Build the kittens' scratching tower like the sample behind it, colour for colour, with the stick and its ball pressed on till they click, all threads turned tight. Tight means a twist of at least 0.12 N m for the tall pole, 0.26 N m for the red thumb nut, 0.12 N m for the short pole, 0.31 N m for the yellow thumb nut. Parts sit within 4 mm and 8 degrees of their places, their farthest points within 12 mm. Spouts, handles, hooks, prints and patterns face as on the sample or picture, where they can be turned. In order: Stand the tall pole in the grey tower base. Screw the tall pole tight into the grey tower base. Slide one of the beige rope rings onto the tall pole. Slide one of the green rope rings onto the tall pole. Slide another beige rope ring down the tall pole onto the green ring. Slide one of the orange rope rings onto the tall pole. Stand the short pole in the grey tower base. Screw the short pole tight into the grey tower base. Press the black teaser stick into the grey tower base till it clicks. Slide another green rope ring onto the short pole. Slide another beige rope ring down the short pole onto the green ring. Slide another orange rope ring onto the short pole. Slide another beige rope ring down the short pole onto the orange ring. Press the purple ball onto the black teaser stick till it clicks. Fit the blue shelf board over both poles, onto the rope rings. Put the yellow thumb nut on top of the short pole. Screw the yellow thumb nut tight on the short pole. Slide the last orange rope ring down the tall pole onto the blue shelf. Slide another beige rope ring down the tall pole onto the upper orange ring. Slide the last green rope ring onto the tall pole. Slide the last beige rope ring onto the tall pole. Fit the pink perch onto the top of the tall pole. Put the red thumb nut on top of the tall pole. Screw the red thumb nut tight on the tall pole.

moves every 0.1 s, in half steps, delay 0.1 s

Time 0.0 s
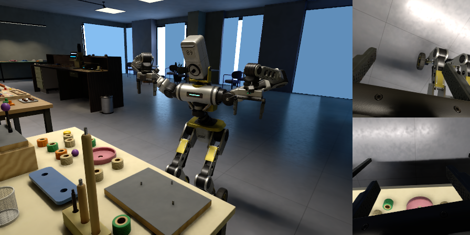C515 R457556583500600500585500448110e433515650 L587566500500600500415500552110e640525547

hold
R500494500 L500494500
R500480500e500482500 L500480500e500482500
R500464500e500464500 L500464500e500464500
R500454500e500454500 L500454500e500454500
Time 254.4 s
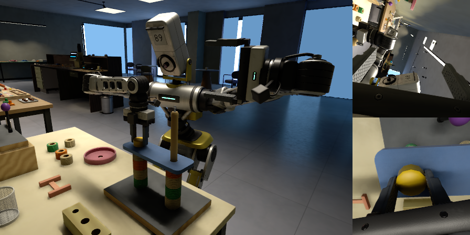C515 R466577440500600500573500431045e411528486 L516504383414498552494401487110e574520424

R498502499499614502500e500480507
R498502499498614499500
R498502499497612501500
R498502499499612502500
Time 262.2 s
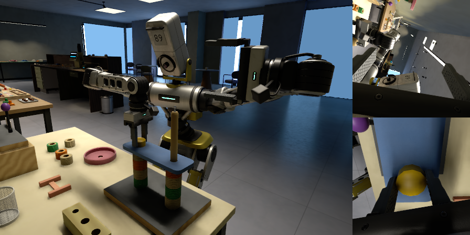C515 R466578440500600500441500420045e412523487 L516504383414498552494401487110e574520424

R497502501499612502500
R497502501499612502500
R498502499499612502500
R498502499499612502500
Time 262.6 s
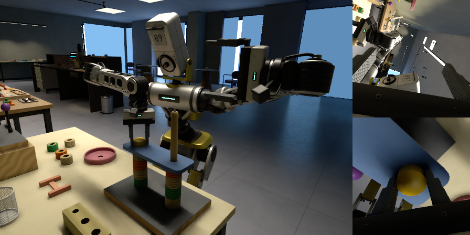C515 R466578440500600500400500500045e413517489 L516504383414498552494401487110e574520424

R498502499499612502500
R497502501499610502500e514468509
R497502501499610502500
R498502499499612502500
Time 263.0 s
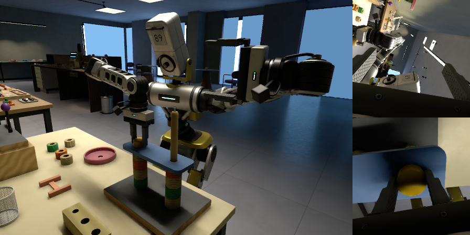C515 R466578440500600500425500566045e415513490 L516504383415498552494401487110e574520424

R498500499500612500500
R500500500500612500500
R500500500500612500500
R498500499500612500500
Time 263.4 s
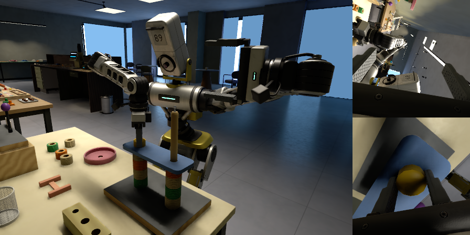C515 R466578440500600500498500600045e418507492 L516504383414498552494401487110e574520424

R498500499500604500500
R498500499500566500500
hold
hold
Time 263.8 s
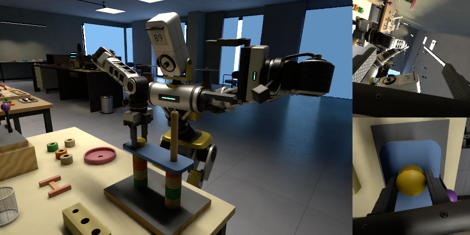C515 R466578440500600500555500584045e422503493 L516504383414498552494401487110e574520424

R498500499500500500500
hold
R498500499500492500511
R498500499500452500500
R500500500500410500500
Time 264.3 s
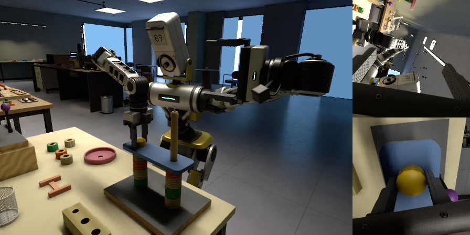C515 R466578440500600500550500586056e421503493 L516504383414498552494401487110e574520424

R502500501500392500500
R502500501500388500500
R500500500500388500500
R500500500502388501500
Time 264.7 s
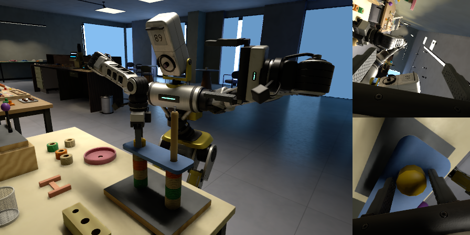C515 R466578440500600500484500599056e417508491 L516504383414498552494401487110e574520424

R500500500502388501500
R500500500500388500500e492518495
R500500500500390500500
R500500500500390500500
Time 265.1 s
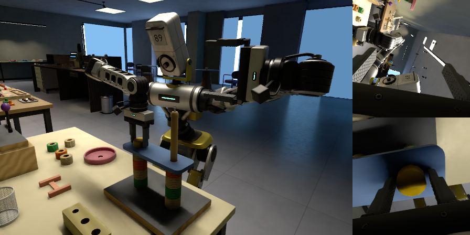C515 R466578440500600500416500554056e415514490 L516504383414498552494401487110e574520424

R500502500500388500500
R500502500500388500500
R500500500500388500500
R500500500500388500500
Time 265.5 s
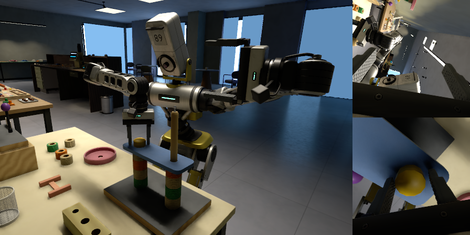C515 R466578440499600500403499475056e413519488 L516504383414498552494401487110e574520424

R500500500500388500500
R502500501500388500500
R500500500502388501500
R500500500502388501500e500512496
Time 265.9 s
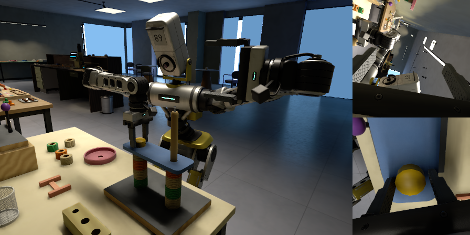C515 R466578440500600500453500412056e411524487 L516504383414498552494401487110e574520424

R500500500500388500500
R500500500500388500500
R500500500500390500500
R501500498500390500500
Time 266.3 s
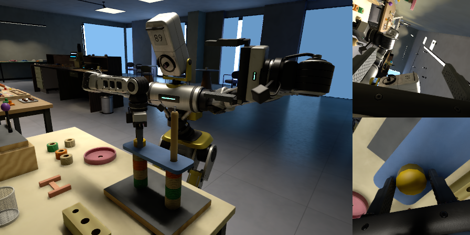C515 R466578440500600500543500410056e411528486 L516504383414498552494401487110e574520424

R500502500502388501500
R500500500502388501500
R500500500500388500500
R500500500500388500500e497506501
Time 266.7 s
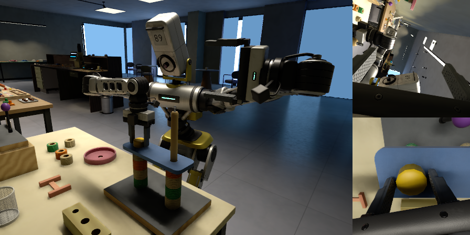C515 R466578440499600500592501461056e411530486 L516504383414498552494401487110e574520424

R500500500500388500500
R500500500500396500500
R500502500500434500500
R500500500
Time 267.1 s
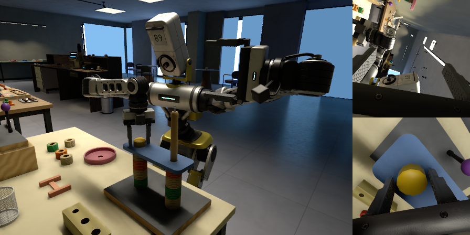C515 R466578440500600500592500539056e411532485 L516504383414498552494401487110e574520424

R500500500502496501500
R500500500502500501483
R500500500
hold
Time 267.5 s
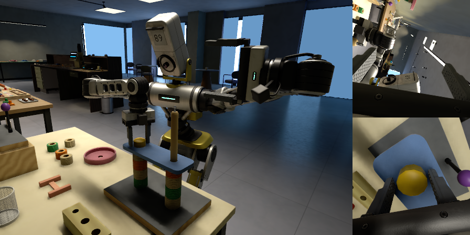C515 R466578440500600500587500549047e411533485 L516504383414498552494401487110e574520424

hold
hold
R498500499499500502493
R498502499498508499500
R498502499498546499500
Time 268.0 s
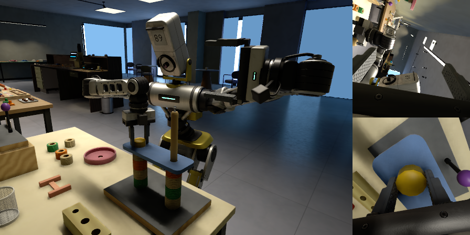C515 R466578440500600500587500549045e411533485 L516504383414498552494401487110e574520424

R498502499499588502500
R498502499499608502500
R498502499499612502500
R498502499499612502500
